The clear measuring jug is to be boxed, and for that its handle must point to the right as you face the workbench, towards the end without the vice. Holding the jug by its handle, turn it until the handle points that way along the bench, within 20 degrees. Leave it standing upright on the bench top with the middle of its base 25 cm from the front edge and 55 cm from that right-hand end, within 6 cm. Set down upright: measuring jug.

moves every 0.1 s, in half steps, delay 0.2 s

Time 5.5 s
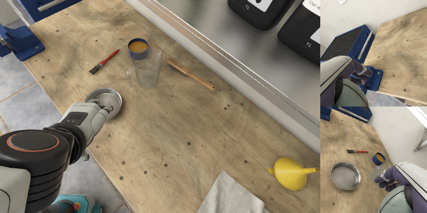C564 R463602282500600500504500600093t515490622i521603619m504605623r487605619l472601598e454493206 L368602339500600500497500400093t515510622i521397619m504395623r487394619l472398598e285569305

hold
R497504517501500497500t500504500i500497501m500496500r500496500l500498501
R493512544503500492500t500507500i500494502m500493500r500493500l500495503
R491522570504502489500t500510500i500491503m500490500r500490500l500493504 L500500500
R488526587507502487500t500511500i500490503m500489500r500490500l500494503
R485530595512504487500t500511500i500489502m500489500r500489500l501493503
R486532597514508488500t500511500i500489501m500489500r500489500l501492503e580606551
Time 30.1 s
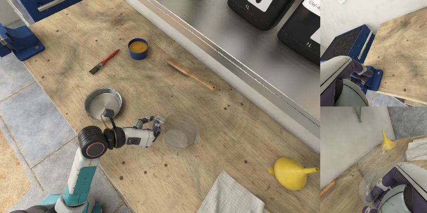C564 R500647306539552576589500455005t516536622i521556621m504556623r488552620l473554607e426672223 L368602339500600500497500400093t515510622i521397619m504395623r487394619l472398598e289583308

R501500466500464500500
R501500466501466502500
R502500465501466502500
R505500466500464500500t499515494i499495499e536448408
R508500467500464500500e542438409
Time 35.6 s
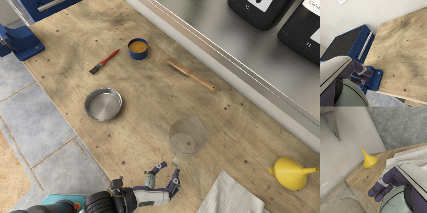C564 R513645266548539578585500447029t515525622i521569623m504570623r487570620l472572608e413672200 L368602339500600500497500400093t515510622i521397619m504395623r487394619l472398598e289583308

R493502508501536497500e480504562
R493502508501536497500e498502539
R495502507501538497500e512500532
R498500510501538497500e524498530
R502502513502536499500e537496528
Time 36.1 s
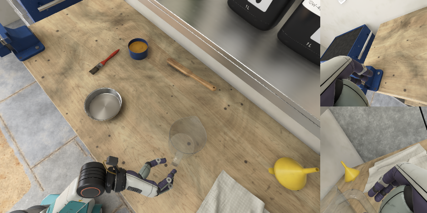C564 R511646267575536555559500419029t515525622i521569623m504570623r487570620l472572608e406676222 L368602339500600500497500400093t515510622i521397619m504395623r487394619l472398598e289583308

R505504513502536499500e548494527
R509504513499536498500e557490527
R511504512500536500500e560486530
R512504510500536500500e550484542
R511502508500534500500e532484553
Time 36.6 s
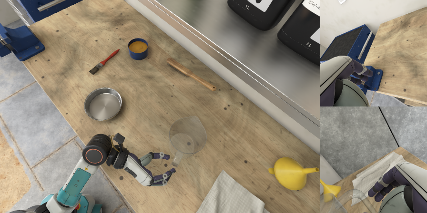C564 R513646270590535526528500404029t515525622i521569623m504570623r487570620l472572608e419673230 L368602339500600500497500400093t515510622i521397619m504395623r487394619l472398598e289583308

R510502506500532500500
R506502504500528500500
R504502503500522500500
R503500501501518502500
R503500501501514502500e497490533
